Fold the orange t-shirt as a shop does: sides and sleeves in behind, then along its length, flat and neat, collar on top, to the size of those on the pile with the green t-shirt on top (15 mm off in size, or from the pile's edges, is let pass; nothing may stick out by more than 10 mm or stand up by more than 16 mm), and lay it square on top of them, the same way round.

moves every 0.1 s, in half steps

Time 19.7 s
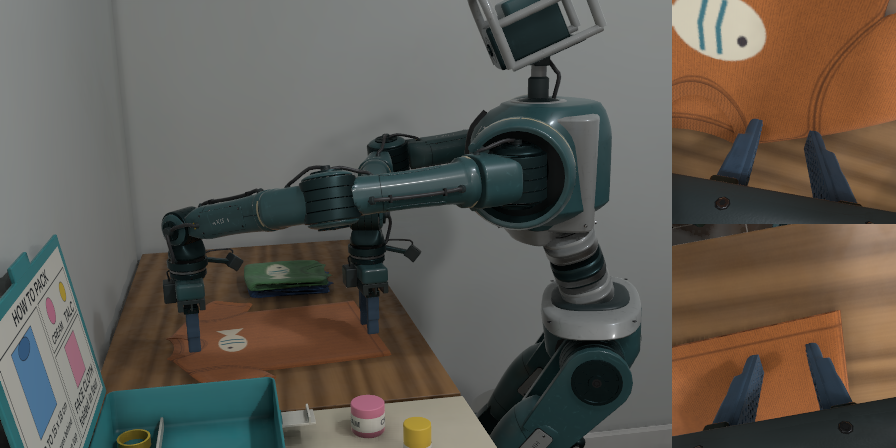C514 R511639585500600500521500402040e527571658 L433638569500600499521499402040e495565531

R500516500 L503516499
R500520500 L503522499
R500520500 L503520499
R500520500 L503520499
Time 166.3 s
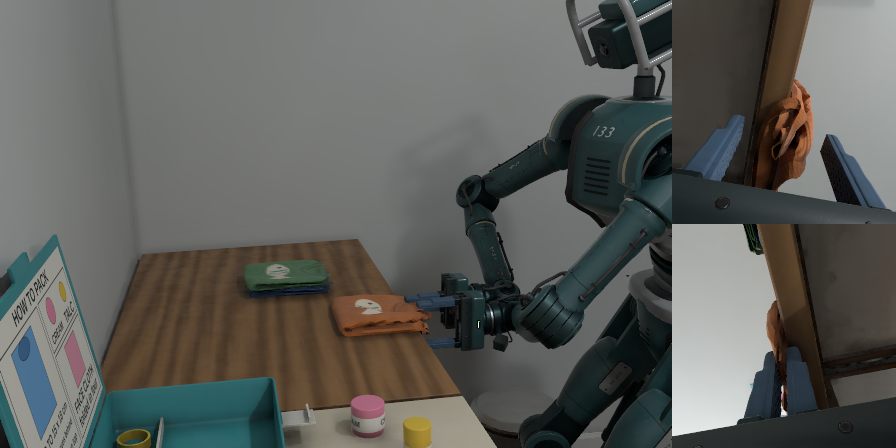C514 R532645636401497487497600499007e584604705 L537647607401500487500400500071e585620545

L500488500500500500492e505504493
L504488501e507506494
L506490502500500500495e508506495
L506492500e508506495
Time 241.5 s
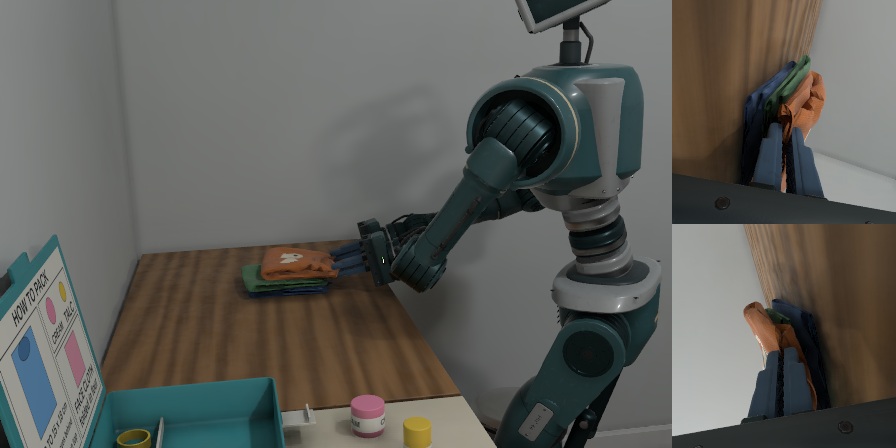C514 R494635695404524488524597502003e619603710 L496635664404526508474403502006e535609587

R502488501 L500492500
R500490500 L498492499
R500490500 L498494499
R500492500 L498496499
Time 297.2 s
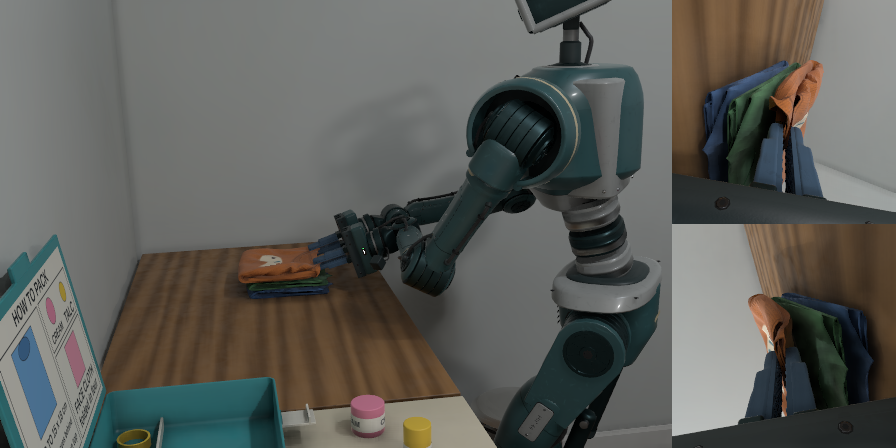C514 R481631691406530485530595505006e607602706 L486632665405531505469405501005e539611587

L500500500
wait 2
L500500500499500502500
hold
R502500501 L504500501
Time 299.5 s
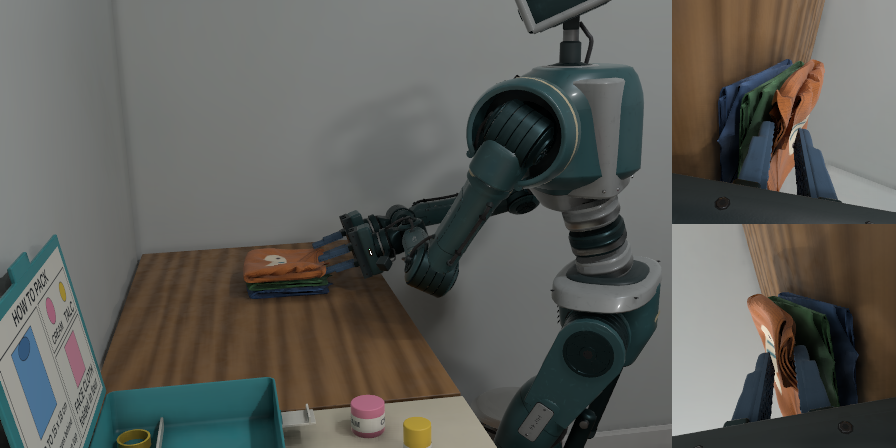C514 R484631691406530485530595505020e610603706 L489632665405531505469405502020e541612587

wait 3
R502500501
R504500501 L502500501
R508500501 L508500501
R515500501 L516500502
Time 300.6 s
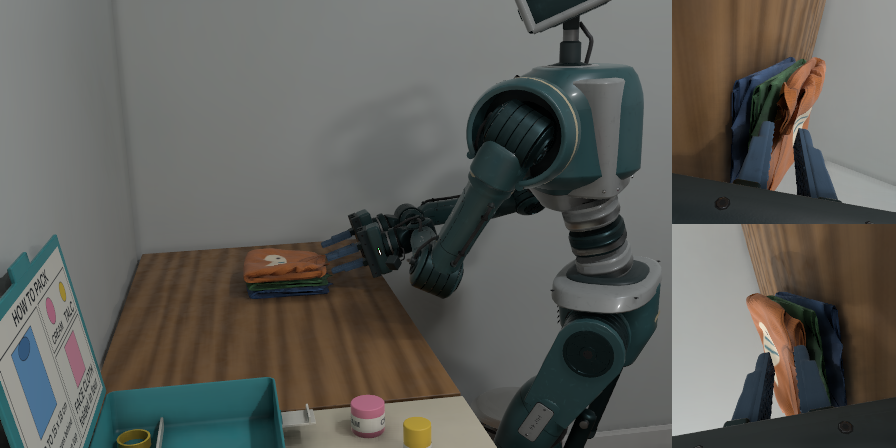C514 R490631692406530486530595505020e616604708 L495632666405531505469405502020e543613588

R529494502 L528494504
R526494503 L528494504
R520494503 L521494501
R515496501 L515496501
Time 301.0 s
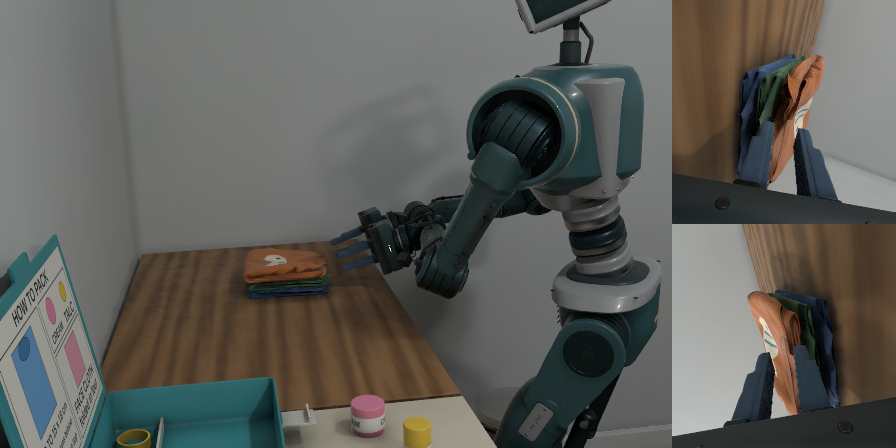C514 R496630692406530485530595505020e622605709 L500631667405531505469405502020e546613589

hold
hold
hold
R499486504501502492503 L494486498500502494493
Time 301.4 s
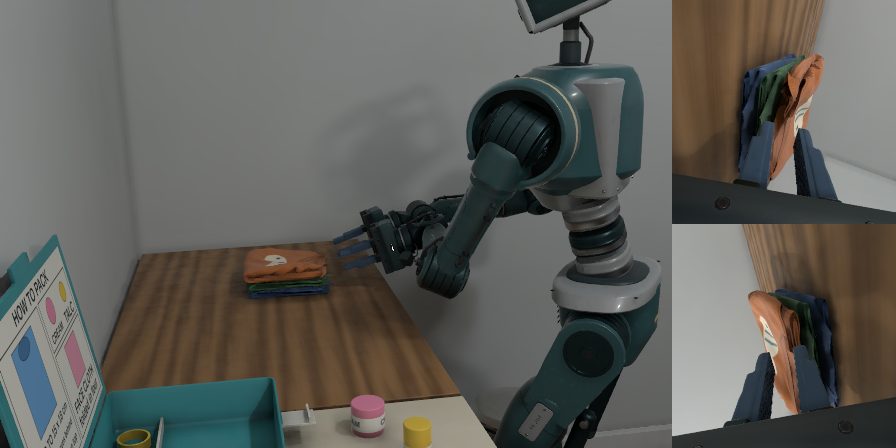C514 R497630693406530485530595505020e623605709 L501630667405531505469405502020e546614589

R498472506502504484507 L491474497498502489500
R495466507503504482500e484498498 L487472495499500487493
R493466508503504480511 L485478494499500487495
R491466507504502478500 L481480495499500485497
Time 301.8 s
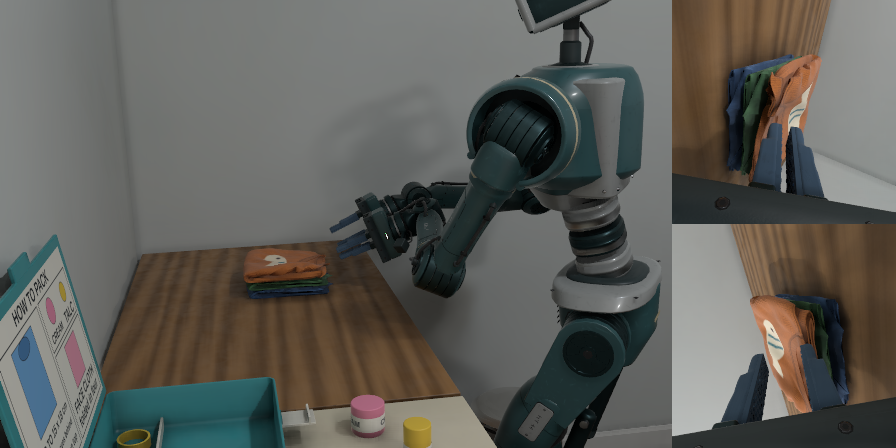C514 R496623694410543489542590505035e620604709 L499625666408540506461408503006e544613588

R488466508503500475520 L475480493499500485497
R486464508503500474500 L470480493499498485500
R486464510504500472525 L468482494500498483500
R484464509505500470500 L465488496500498483500
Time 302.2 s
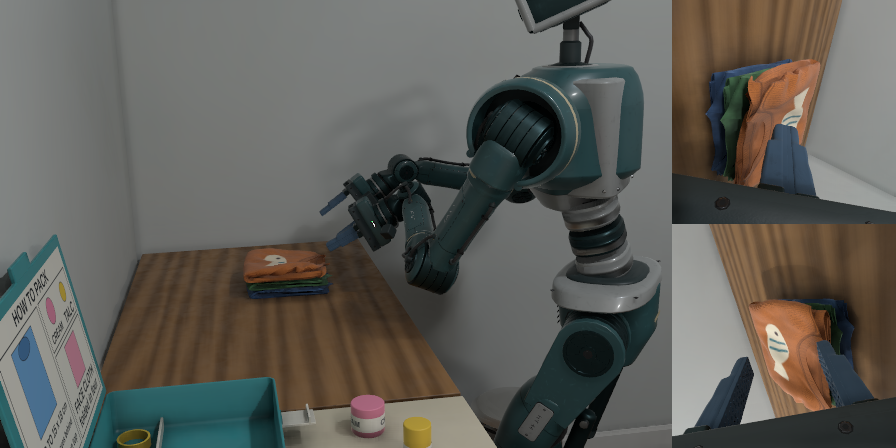C514 R493615696420560490559580508064e610597713 L493621665414551505450414503000e541611589

R482466508503500469520 L464494493499498485500
R480468508503500469500 L464498493499500487500
R480468508504500472514 L468502494499500487500
R480470508503500474500 L470504495500500489500
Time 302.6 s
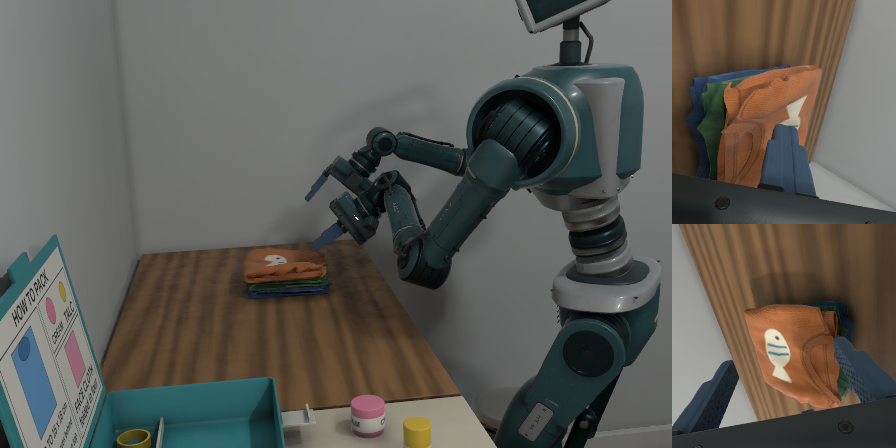C514 R489608697435576492575565509093e596587714 L485620663420560504440420503000e537609590

R480476508503500474510 L470502495500500489500
R480478508505500476500 L472504494499500491500
R481480506504500478507 L474504495500500494500
R483482506503500480500 L476502495500500494500
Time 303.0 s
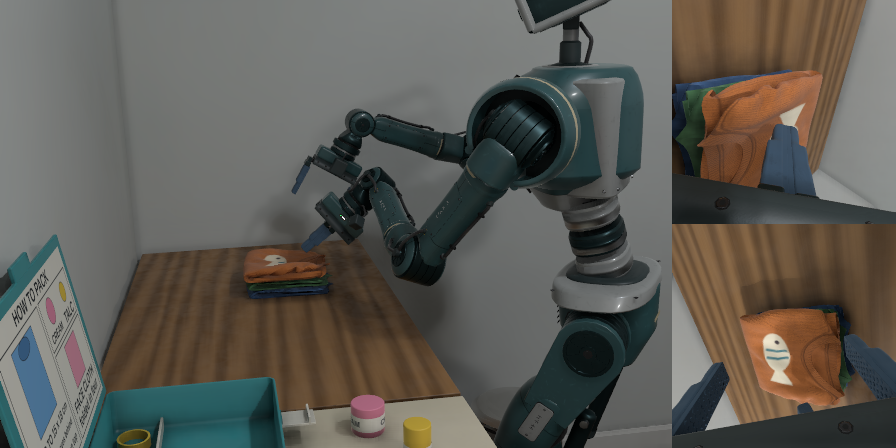C514 R485603699450587494586550511110e583577710 L479621662424565503435424503000e535607590

R485484505502500484500 L480502497500500494500
R490490503502500490500 L488502498
hold
hold
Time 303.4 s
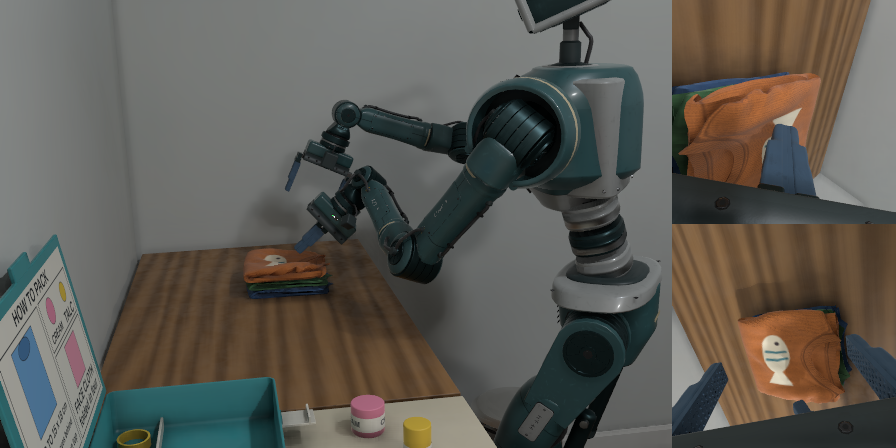C514 R482601699458591495590542512110e578572707 L476622661426567503433426503000e534607590

hold
L498516499
L497534497
L499546497
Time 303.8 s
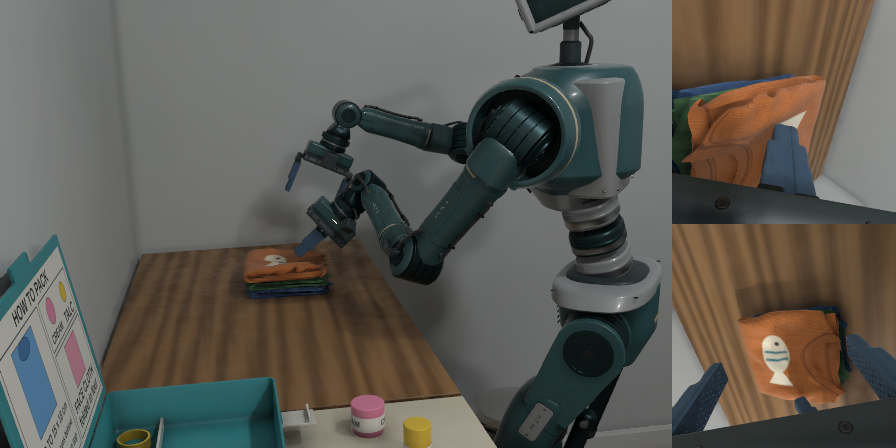C514 R483601699458591495590542512110e578572708 L476625661426567503433426503000e534607589

L500546500
L500536500e500504494
L500526500
L498514499
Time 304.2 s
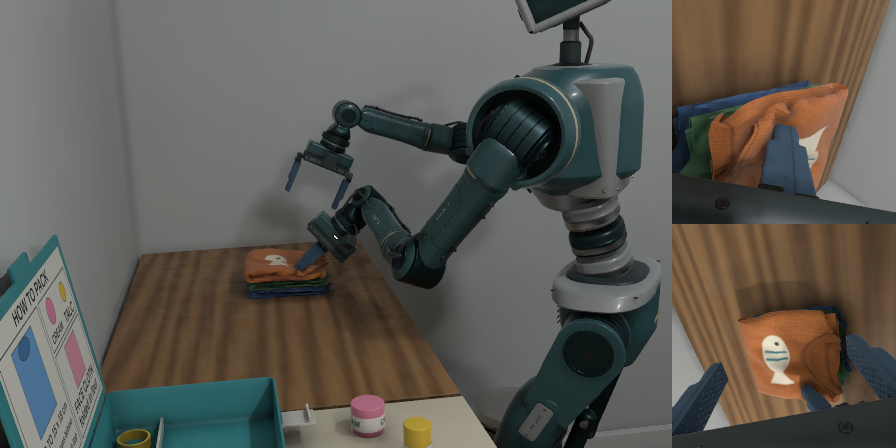C514 R483601699458591495590543512110e578572708 L476633661426567504433425503000e535608588

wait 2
L501504498
hold
L500500500
L500480500
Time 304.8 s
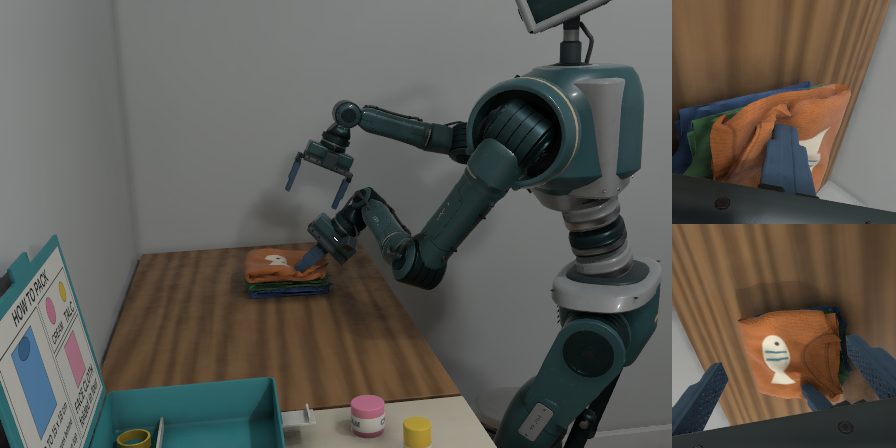C514 R483601699458590495590543512110e578572708 L476633661425567504434425503000e535609587

L496458499
L468458494
L443476492
L455510494
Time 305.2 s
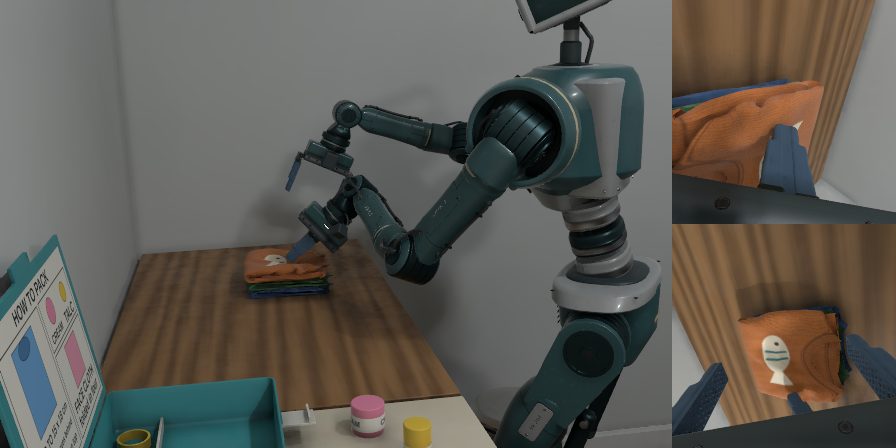C514 R483601699458590495590543512110e578572708 L469626660426567503433426503000e531606588

L484536498
L499540497
L501528498
L500516500
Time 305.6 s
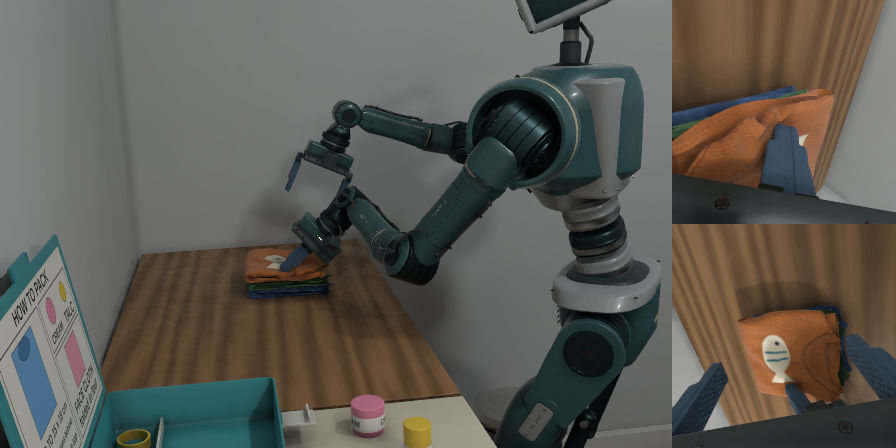C514 R483601699458590495590543512110e578572708 L467633660426567504433426503000e532607587

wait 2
R499502502
hold
L500500500
L500478500
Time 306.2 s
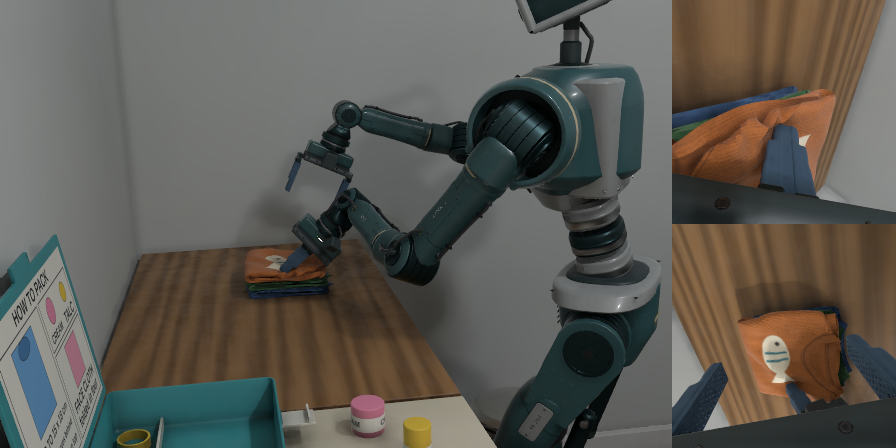C514 R483601699458590495590543512110e578572708 L467633660425567504434425503000e532607587

L499454502498502499500
L490446511500514500500
L483456517500522500500
L487476512500518500500
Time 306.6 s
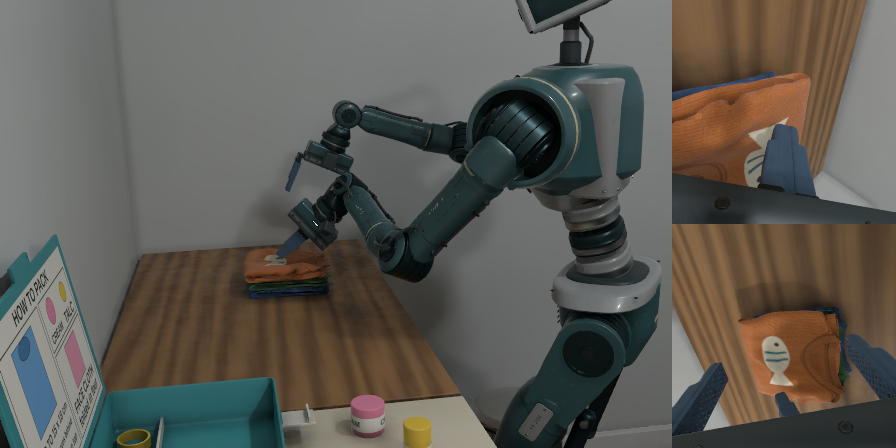C514 R483601700458591495590543512110e578572708 L465623662426567510434426510000e528604587

L495490507
hold
hold
L487496525500514500500
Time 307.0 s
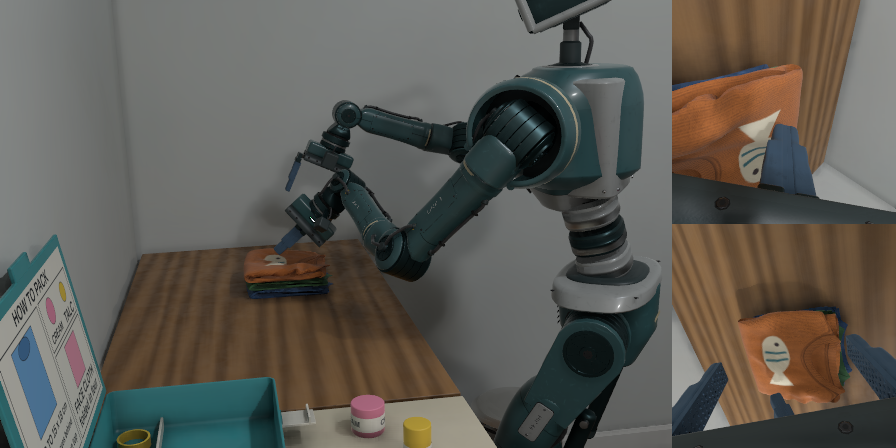C514 R483601700458591495590543512110e578572708 L465622663427567512434425512000e528604587

L470492551501530503500
L466492564501538503500
L467496565501538503500
L469498567501538503500
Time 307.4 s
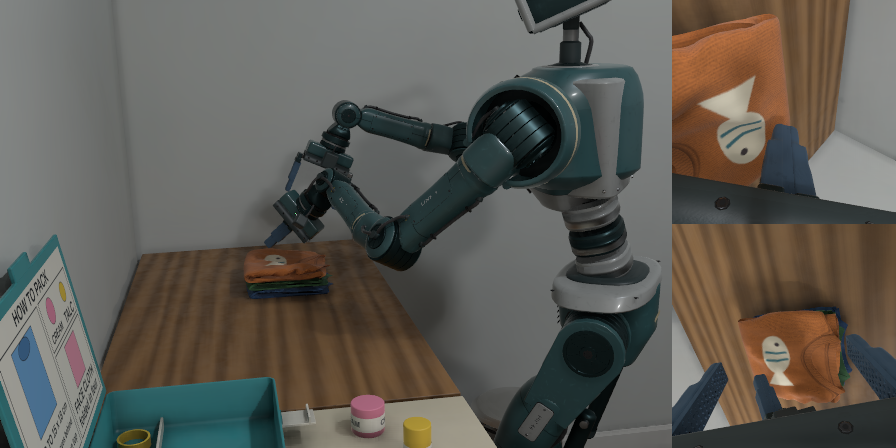C514 R483601700458591495590543512110e578572708 L458621675431566530440425527000e523599590

L471504568501538503500
L474508563502536501500
L478512554502534501500
L485516539502524501500
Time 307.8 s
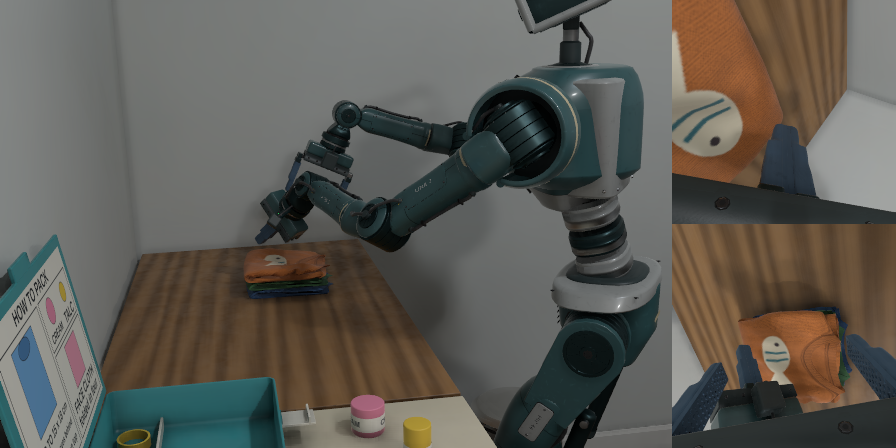C514 R483601700458591495590543512110e578572708 L452623688441565548450424541000e520591595

L492522527502514501500
L497534514
L499544502500502500500
L501540496
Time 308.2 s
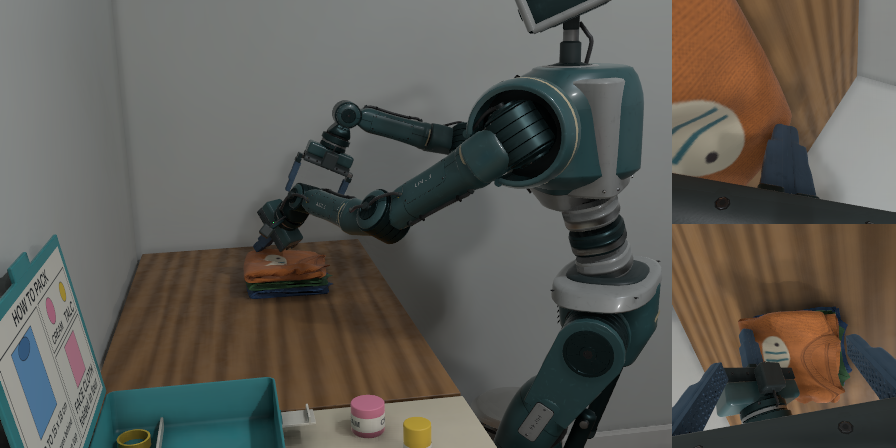C514 R483601700458591495590543512110e578572708 L451630691444564552453424544000e521589599

L500528496
L501516498
hold
L501504498
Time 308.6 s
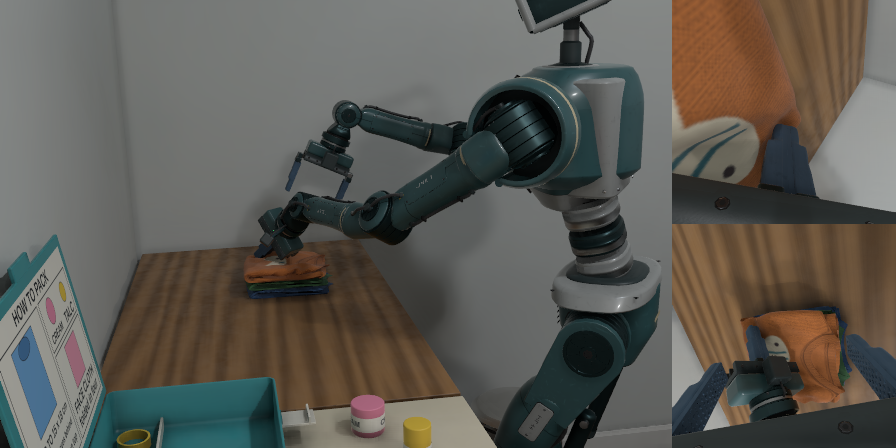C514 R483601699458590495590543512110e578572708 L451633691443564552453423544000e521589599

hold
hold
L499500497
L499478502
L494458504
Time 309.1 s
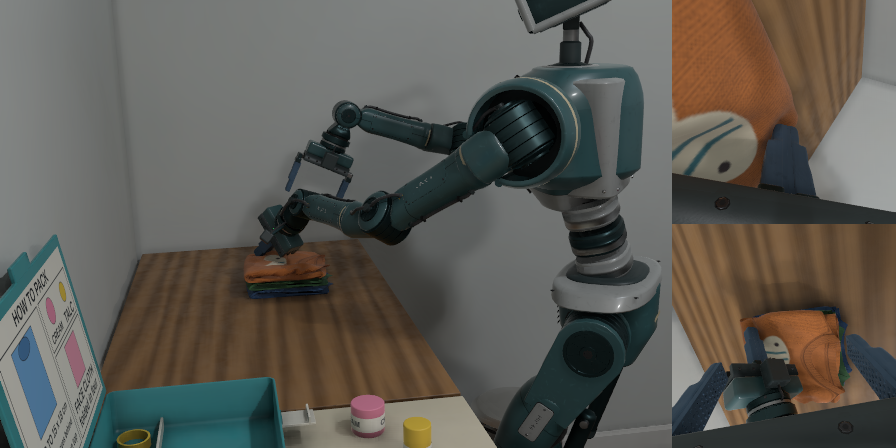C514 R483601700458591495590543512110e578572708 L451630691444564552453423544000e521589599

L477458504502500501500
L462482499503500503500
L471512498
L489534496
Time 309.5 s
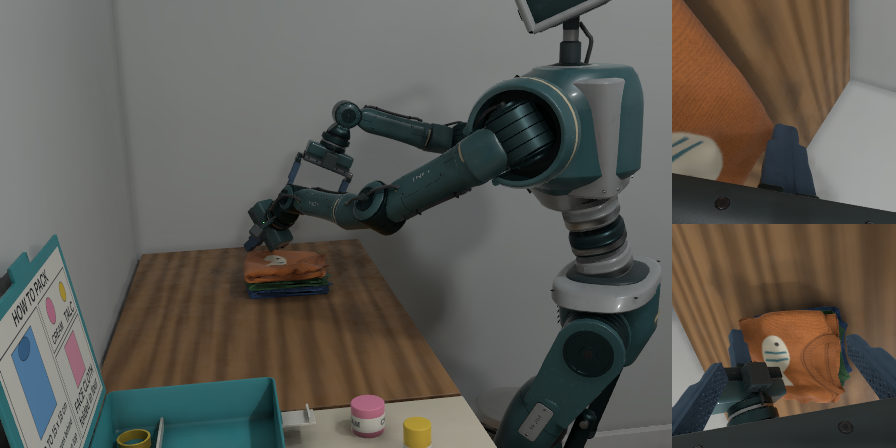C514 R483601700458591495590543512110e578572708 L445629691443563552454422543000e519585601

L499536497
L501528496
L501514498
hold
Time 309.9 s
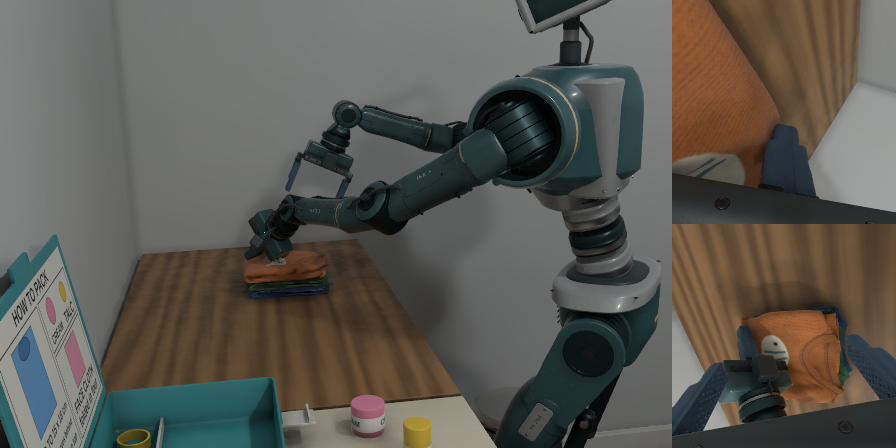C514 R483601700458590495590543512110e578572708 L445633691443563553454422543000e520585602

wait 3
L500498500
L499478502
L500456504
L505444498499498497500
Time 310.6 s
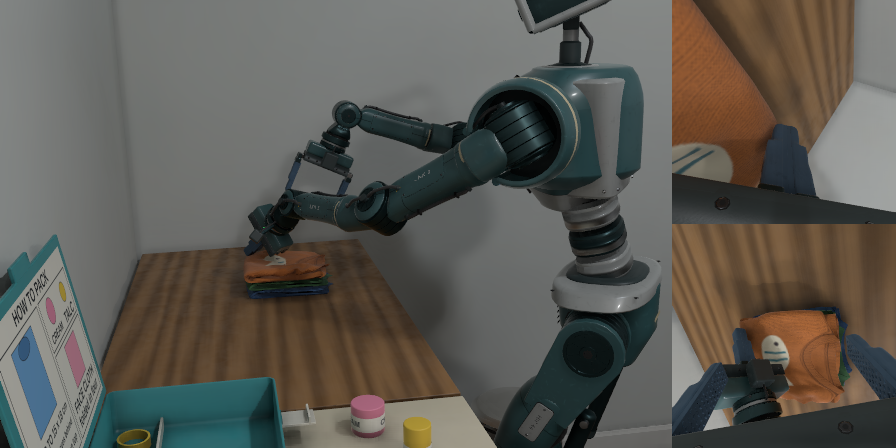C514 R483601700458591495590543512110e578572708 L445629691443563552454422543000e519585601

L510448489497496497500
L506468489
hold
R500500500 L500500500
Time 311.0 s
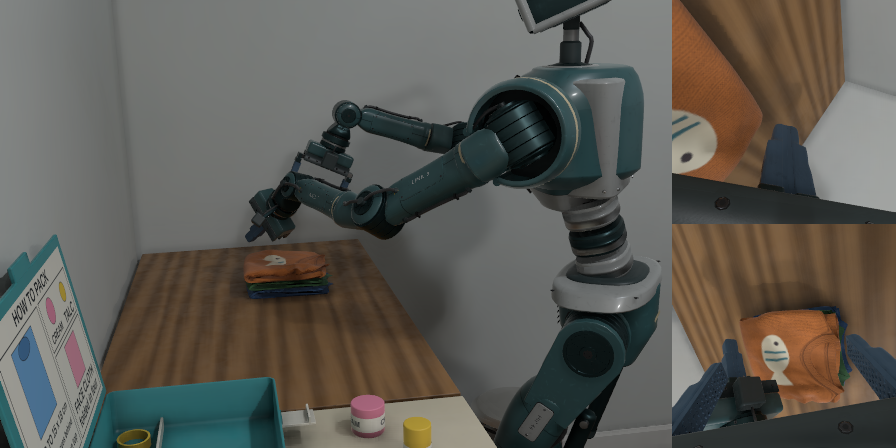C514 R483601700458591495590543512110e578572708 L447622689443565550452424543000e518586598

hold
hold
L508490484497494497500
L518482468495488492500
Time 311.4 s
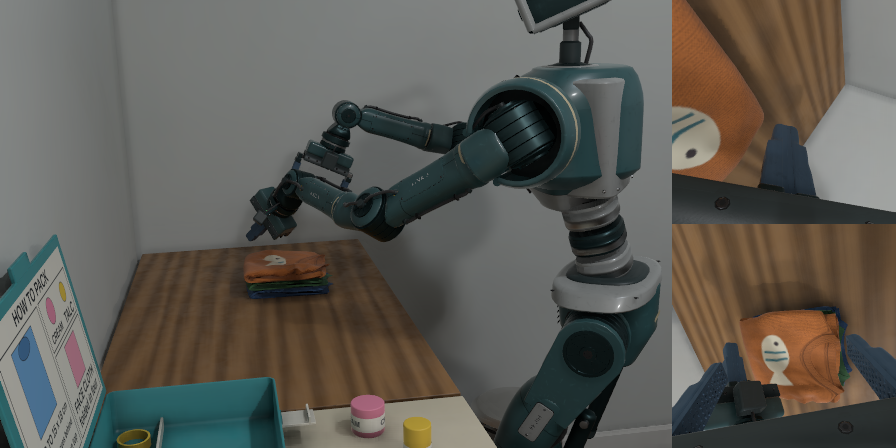C514 R483601700458591495590543512110e578572708 L448620687442566548450425543000e518587597

L523478460493486489500
L527476457492484488500
L529476455492482488500
L531474456490482488520
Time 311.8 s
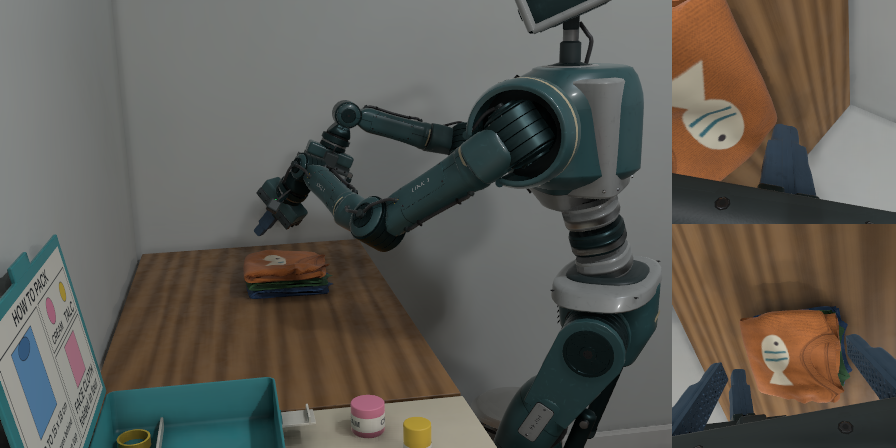C514 R483601699458590495590543512110e578572708 L454615678443573537439432540000e517590591

L535474458490480486500
L541474460492478486532
L544478461493476485500
L546478464491476484529
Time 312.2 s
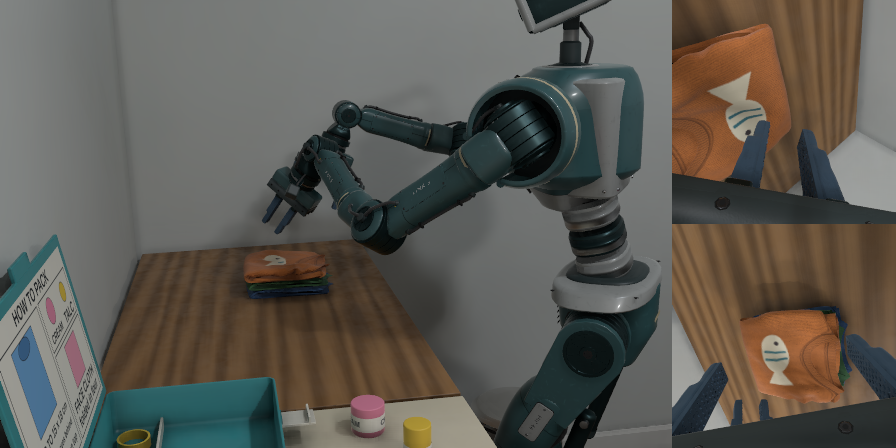C514 R483601699458591495590543512110e578572708 L463609669446581524426441532032e517592590

L547478466493474485500
L548478469495474483527
L547480471495476483500
L546482472495476485526
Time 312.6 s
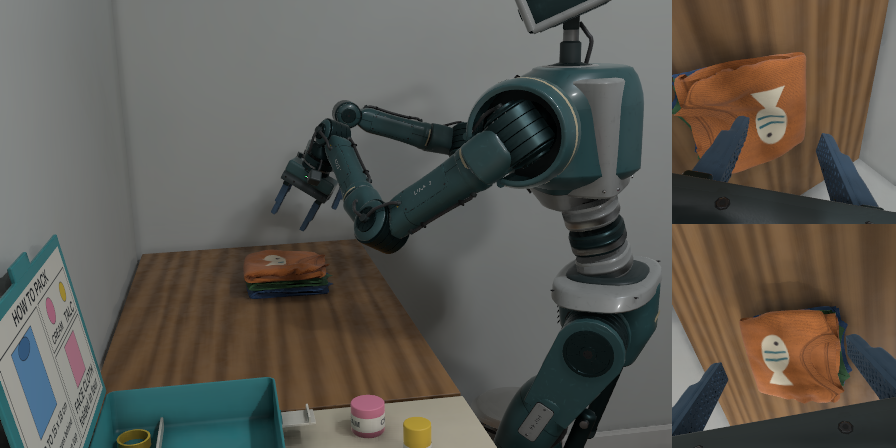C514 R483601699458591495590543512110e578572708 L473605662452587511415451520067e519592592

L545484476495476485500
L541486481497478486523e504494512
L539486487498480489500e481478495
L536488488499482491521e443446470
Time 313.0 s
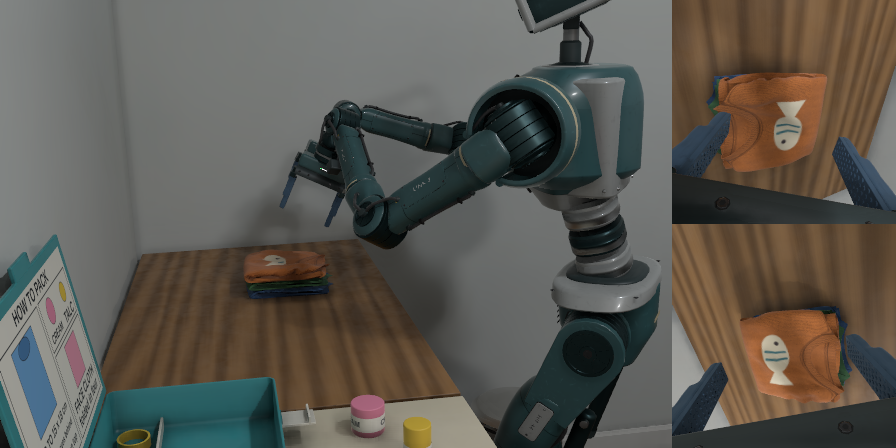C514 R483601699458590495590543512110e578572708 L482602659459591503409459507099e518590594

L533492487500482489500e437436464
L528496487500484489500e454446474
L519498494498490493500e478470490
L507500498e492488497
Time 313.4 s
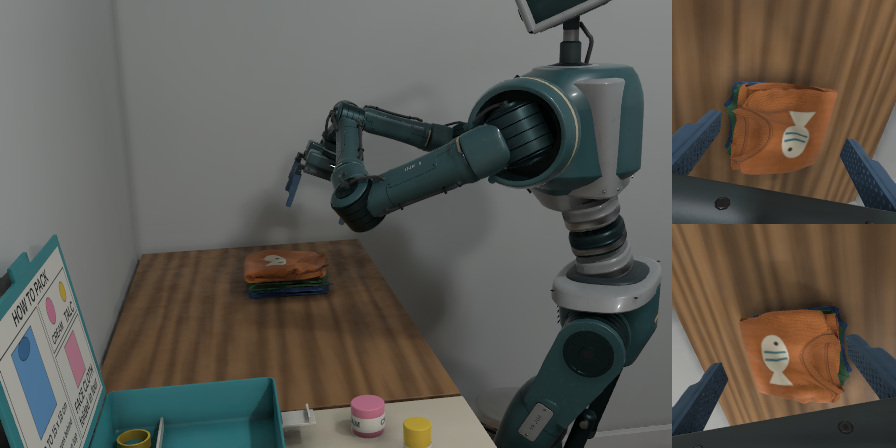C514 R483601699458591495590543512110e578572708 L487601657464593499407463498110e509580588

hold
L500500500501500498500
R497502501500500500493 L498502499501500498493
R492508505499500504500 L494512493501498496500e493496489
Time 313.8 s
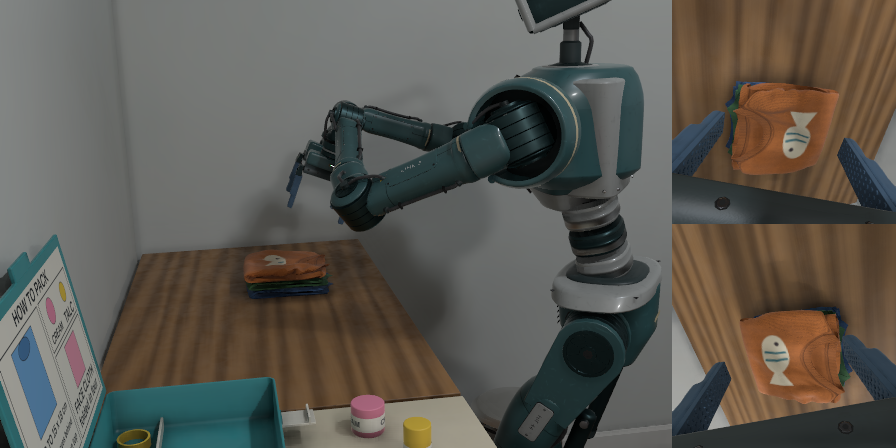C514 R482601700457590495590543512103e578572707 L487601657465594499406465498103e508579588

R484514509500500506493 L490522488501498492493e487492478
R479518509500500506500 L487526484500496489500e486490475
R477518511499500508493 L486528486500496487493e486490475
R476522512498500510500 L484530486502496488500e486490475
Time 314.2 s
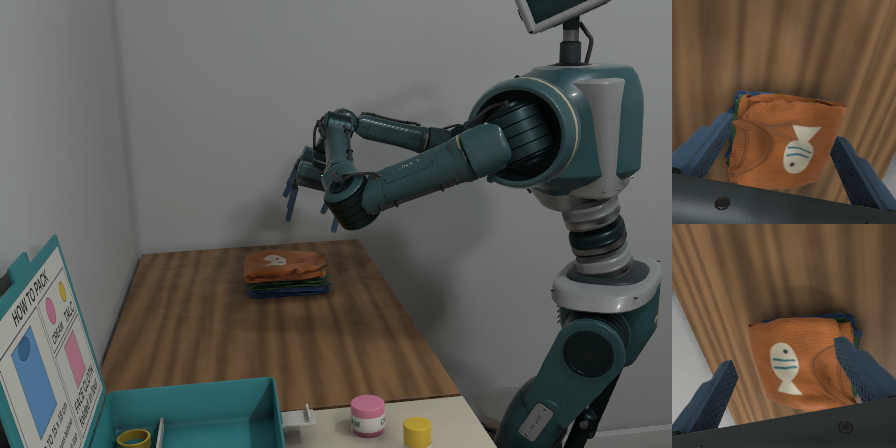C514 R478605702452588494587548511090e577573706 L484607653472596498404472495091e506577584

R475524510498500510493 L483532483502496488493e488492474
R473528509498500510500 L485534484501496485500e495500479
R471530509500500511493 L485538484501496485493
R473534509500500511500 L485540488501496485500
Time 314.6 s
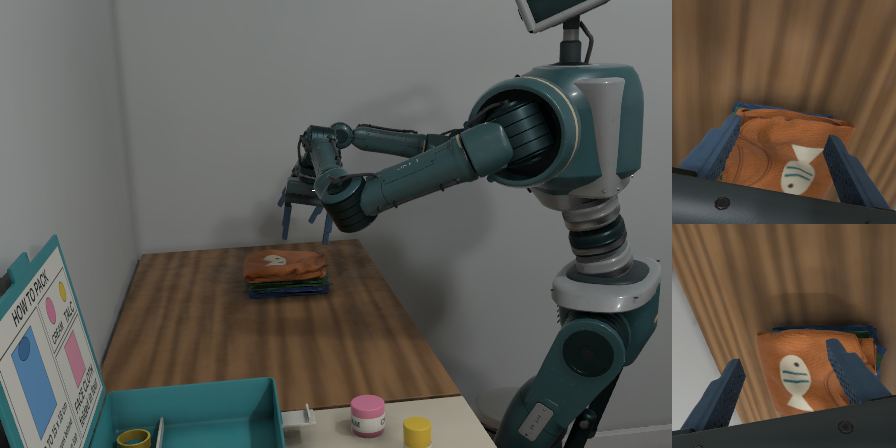C514 R472611704446584494583554511075e576575704 L480615650482598499402482492077e504577579

R472534507498500512493 L485540488501496485493
R470536506497500514500 L487538489503496486500
R469538503499500515493 L487538489502496488493
R471538502499502515500 L488536491502496488500
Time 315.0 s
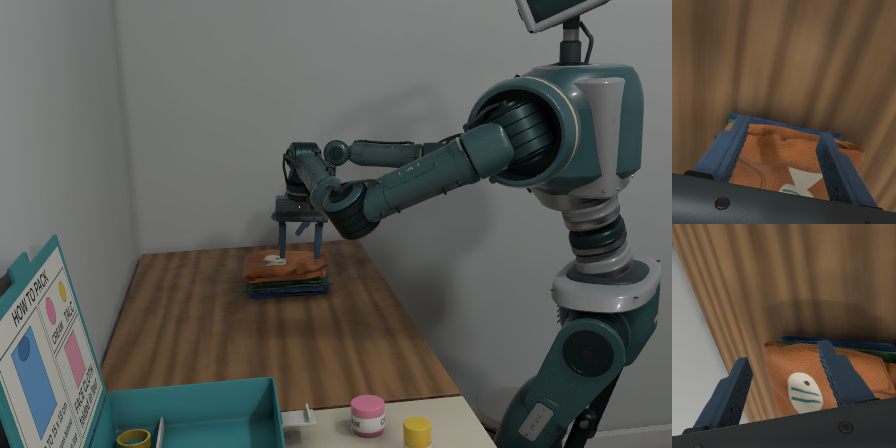C514 R465620705438578492578562510061e574578700 L477623647493600499401492489062e505580577

R473538503500502513493 L489536494502496488493
R480538501498500510500 L492534497501498492500
R485536499500500506493 L496532499500500494493
R491534501 L499532497500500496500
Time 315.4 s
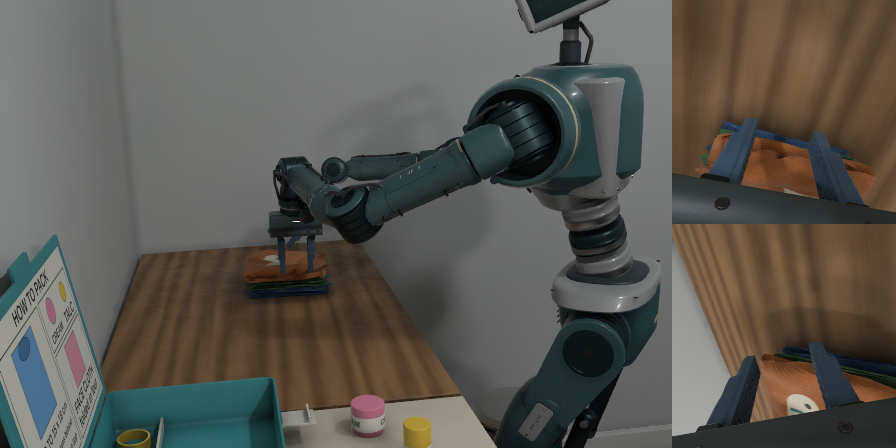C514 R462628705434574492574567510047e572579695 L476631647499600500401499487048e506582578

R494532500499500502493 L500532500
R496530500 L500532500501500498500
R497528501500500500493 L500528500
R498516499 L500516500
